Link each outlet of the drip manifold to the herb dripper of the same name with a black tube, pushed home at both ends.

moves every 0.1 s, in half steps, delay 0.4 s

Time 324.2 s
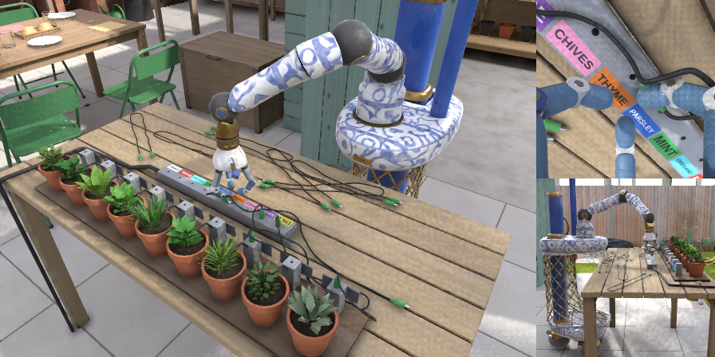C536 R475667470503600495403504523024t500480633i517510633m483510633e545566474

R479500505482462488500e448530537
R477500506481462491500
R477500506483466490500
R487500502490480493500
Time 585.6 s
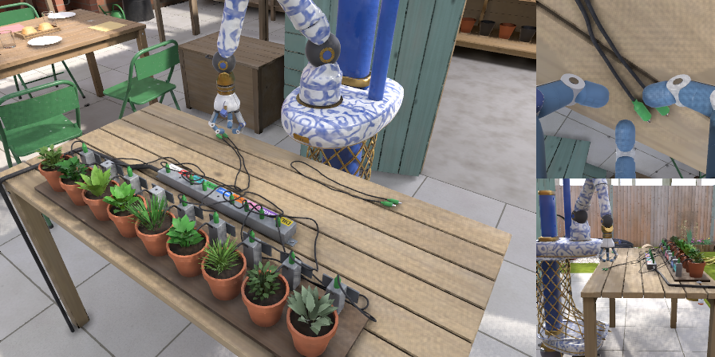C536 R467671563500600500415500553032t500476633i521512633m479512633e498532563

R494514502
hold
hold
hold
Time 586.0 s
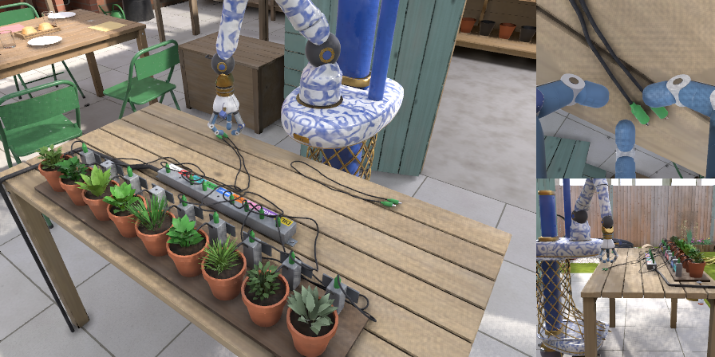C536 R466673563500600500415500553032t500476633i521512633m479512633e495533563

R502502506t500503500i497498500m503499500
R503504515500498500500t500505500i495497500m505498500
R506510525500496500500
R507520530500494500500t500504500i495497500m505497500
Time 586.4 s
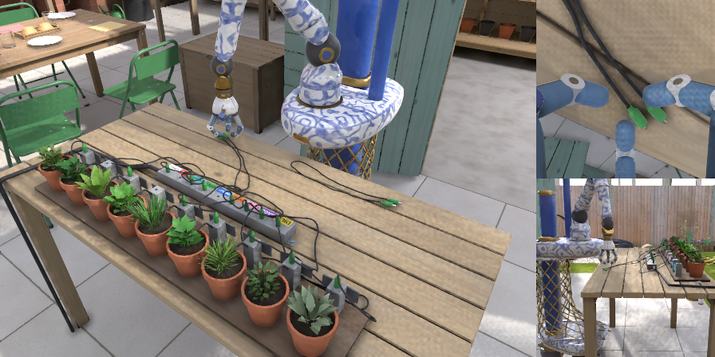C536 R465674563500600500415500553032t500476633i521512633m479512633e494534563

R506530525500494500500t500503500
R504536516t500501498i496498497m504497497
R500528507500498500500t500510493i485491489m515491489
R500518503t500501499i497498498m503498498
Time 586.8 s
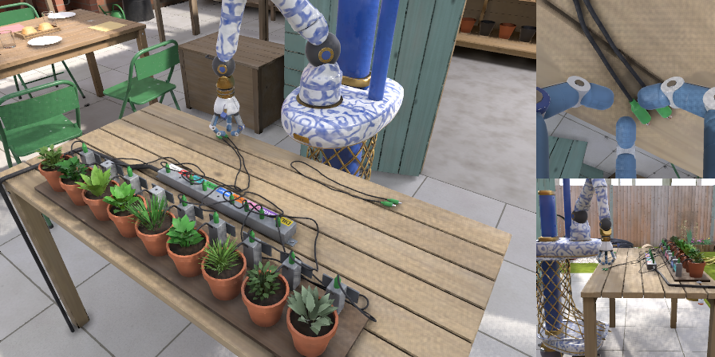C536 R466676567500600500414500551023t500481633i517510633m483510633e493535565

Rt500507497i490495494m509495494
Rt500496504i505504504m493507506
R498502501i507505505m492508507
Ri509506506m489510509
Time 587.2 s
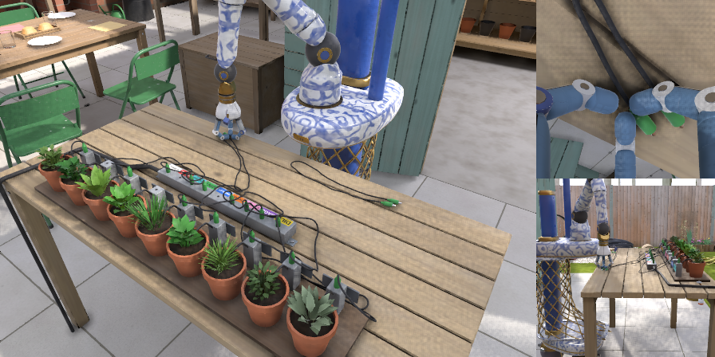C536 R467682570500600500413500549007t500487629i510505629m490503628e488540569

Ri507505504m495504504
Rm498501502
hold
Rt500501500i502501502m499500501
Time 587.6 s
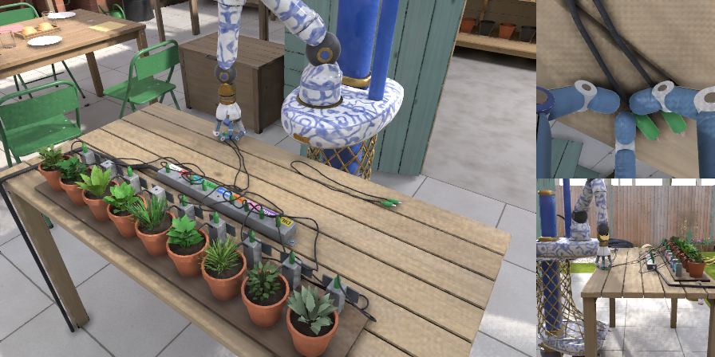C536 R467683570500600500413500549014t500485632i513507632m487507632e487540569

Rt500505500i496498500m504497500
Ri496497500
Rt500505500i495497500m504497500
Rt500504500i495497500m504497500
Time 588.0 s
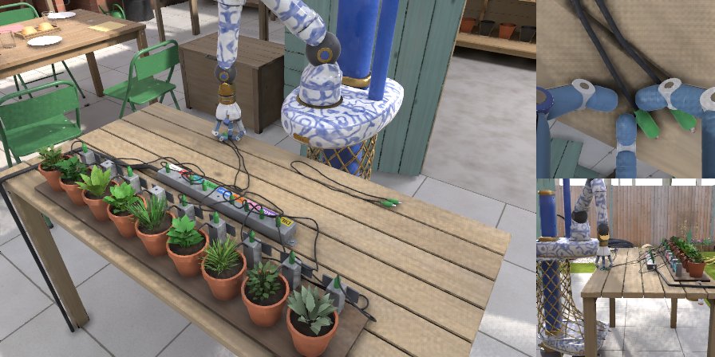C536 R467683570500600500413500549018t500484632i515509633m486509633e487540569

Rt500504500i495497500m504497500
Rt500505500m505498500
Rt500505500i499499500m500501500
Rt500506499
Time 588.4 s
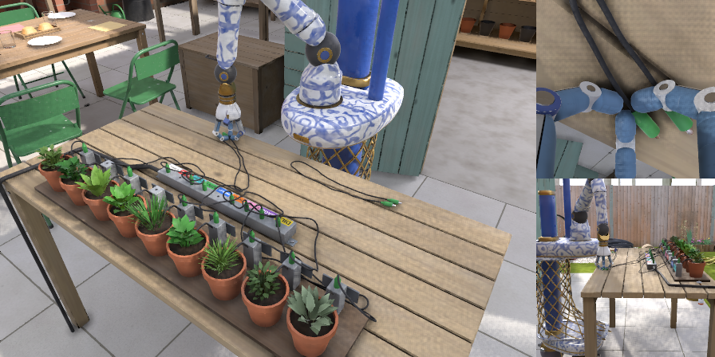C536 R467683570500600500413500549008t500489632i512507633m490506633e487540569

Rt500501499i498498499m502500499
Rt500502498i495496497m506497497
Rt500504496i493494495m509495495
Rt500506496i491494494m509495494
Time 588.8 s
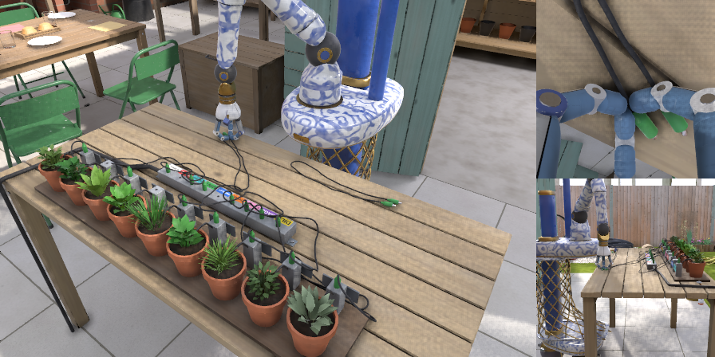C536 R467682570500600500413500549004t500493633i510507634m491504633e487540569

R501496502
R501490502
R502478499t500504497i494496495m506498496
R502466496t500503498i496497497m504499498
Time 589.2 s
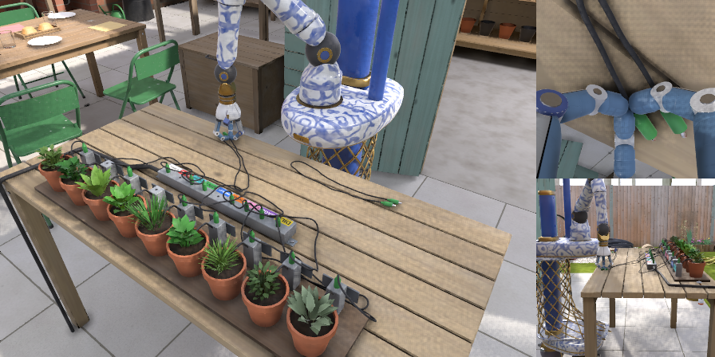C536 R467683570500600500413500549001t500494633i509506633m493502632e487540569

R504458495t500502498
R505456494
R504468495m504499498
hold
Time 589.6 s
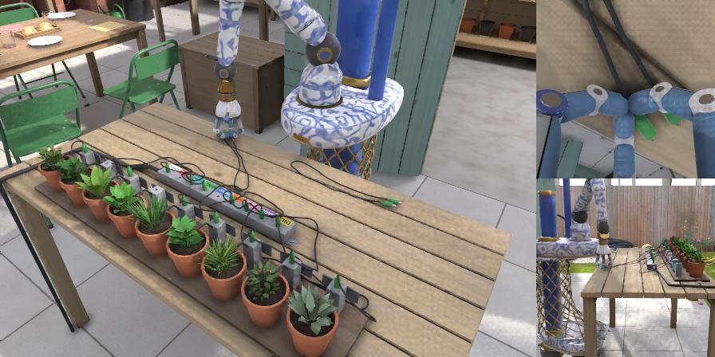C536 R467679570500600500413500549000t500494633i509506633m493502632e489538569

R500498500
hold
hold
hold
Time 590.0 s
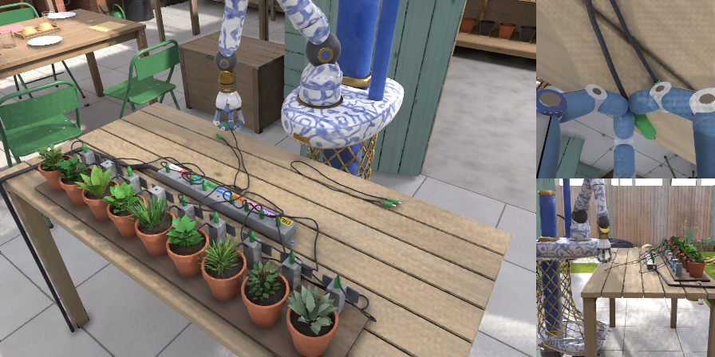C536 R468671569500600500413500549001t500493633i509506633m493503632e497532568

hold
hold
hold
hold
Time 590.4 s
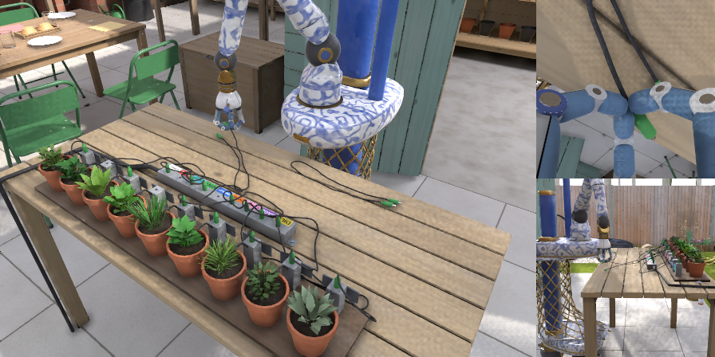C536 R468671569500600500413500549001t500493633i509506633m493503632e497532567

hold
hold
hold
hold
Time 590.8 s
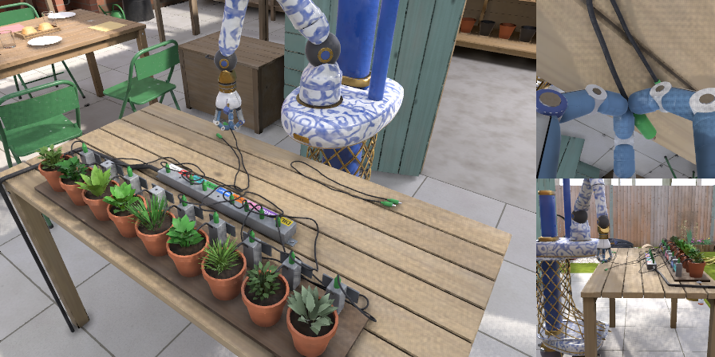C536 R468671569500600500413500549001t500493633i509506633m493503632e497532567

hold
R498478494
R494452485498504501500
R484428464491516509500
R475412441486526515500t500503498
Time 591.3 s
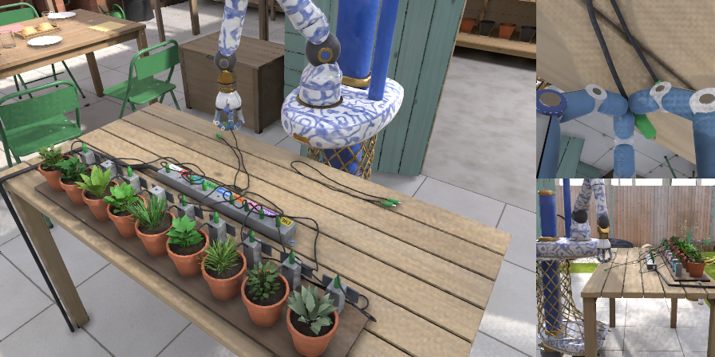C536 R468671569500600500413500549001t500493633i509506633m493503632e497532567

R469414426482532516500
R464422415477534516500t500504498i495496497m505499497
R457432410474536516500t500505497i494496496m506498496
R458440404474536516500i493496495m507498496
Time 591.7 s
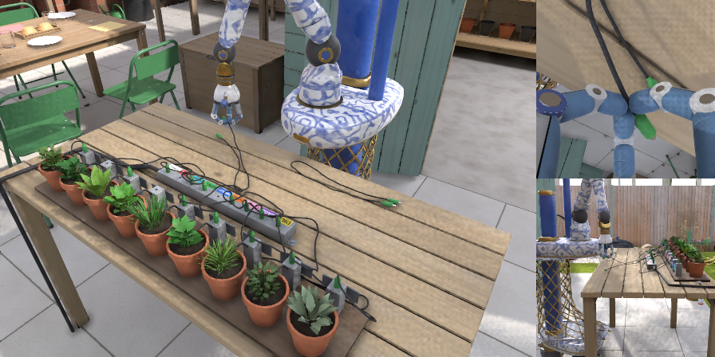C536 R465659563495600496417498556001t500493633i509506633m493503632e511524566

R458446400472536515500t500505496i493495494m507497495
R455452399469534515500t500506496i492495494m508497495
R454460398468534513500
R453466396467534512500
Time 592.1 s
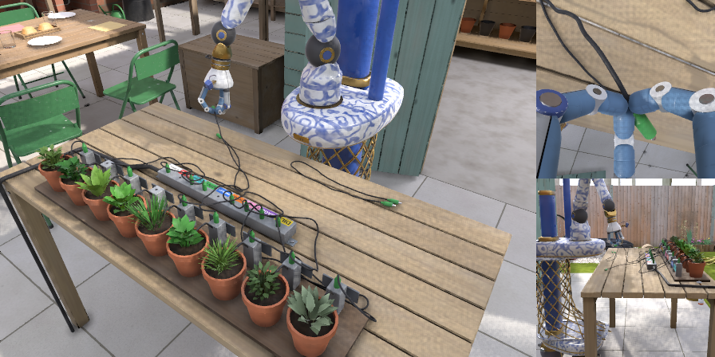C536 R456643544480597484435500576001t500494633i509506633m493503632e522520564

R452472392465532510500
R452478392463532510500
R451486390461532508500
R452492392461530508500e402540538
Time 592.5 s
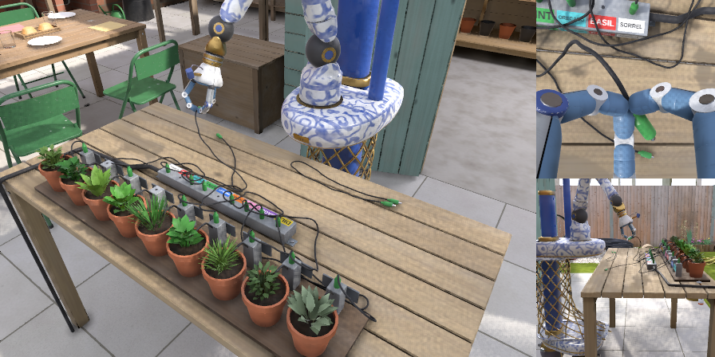C536 R447634525466590472454510588000t500494632i509506633m493502632e523520562

R449496391459528508500e379560547
R447500392455528505500
R449516391452526505500
R451534397454524504500
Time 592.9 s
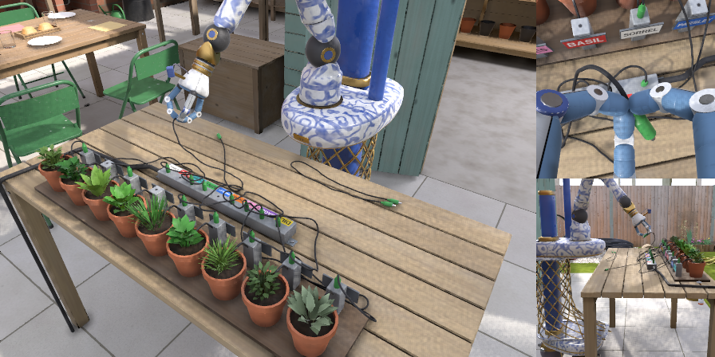C536 R434629498451577459477534591000t500494632i509506633m493502632e508526562

R455558407456520504500
R464576422464516504500
R478570452477510502500
R490552483
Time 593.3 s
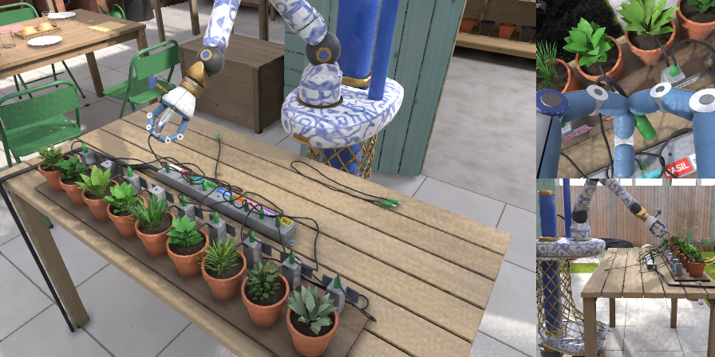C536 R423631474439560449493561579000t500494632i509506633m493502632e482546565

R498528497
Rt500504497i494496496m506498496
R500502500t500502498i496497497m504499498
hold
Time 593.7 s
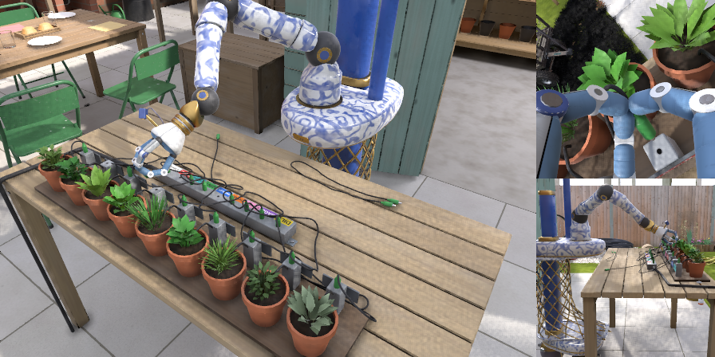C536 R416644461433548444500576565000t500494632i509506633m493502632e469566562

hold
Ri496497497
hold
hold
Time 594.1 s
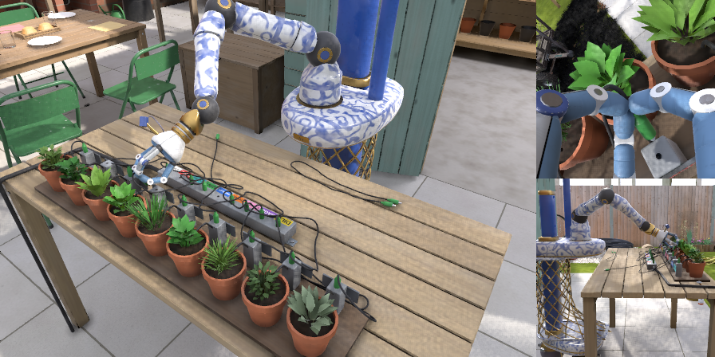C536 R416647460432547444500576565001t500494633i509506633m493503632e467570561

hold
hold
hold
hold
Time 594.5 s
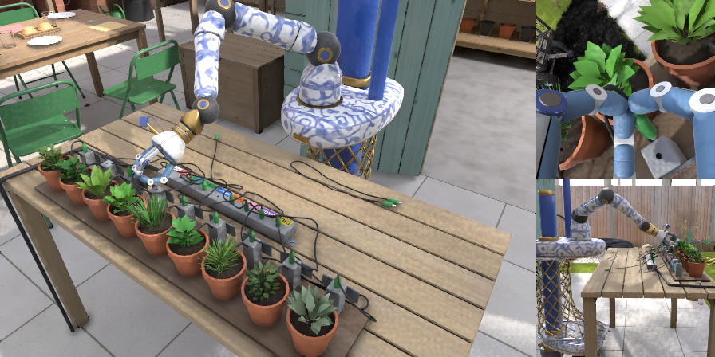C536 R416647460432547444500576565001t500493633i510506633m493503632e467570561

hold
hold
hold
hold
